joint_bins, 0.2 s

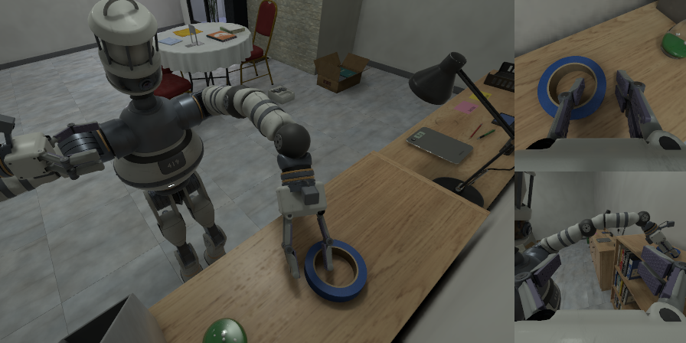R joints 151 92 77 124 -15 -51 141, 249 -168 180, 22 97 -7, 97 -22 -2, 120. L joints 127 -6 20 28 1 -47 158, 673 35 33, 64 -37 -67, -50 -87 0, 52. Torso joints 444. Camera 811 -175 494, -59 43 -68, 62 78 -4

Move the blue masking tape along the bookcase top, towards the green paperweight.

128 128 128 128 128 128 128 255 123 126 128 119 128 124 128 111 128
